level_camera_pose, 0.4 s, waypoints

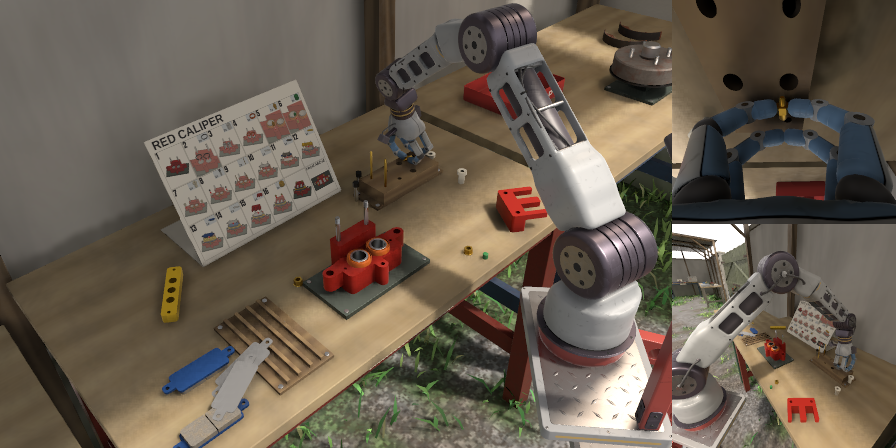R 158 887 1431, 18 97 18, -68 -1 73, 9, tips 18 -14 130, 18 12 131, -18 7 130, -18 -7 130. Base. Camera 1752, -3 61 79, 100 5 0
R540722608518597518432499573009t500500500i500500500m500500500r500500500 B500500500

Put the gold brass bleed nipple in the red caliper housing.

R540718607518597517432500574000t500503499i500496498m500499499r500502499
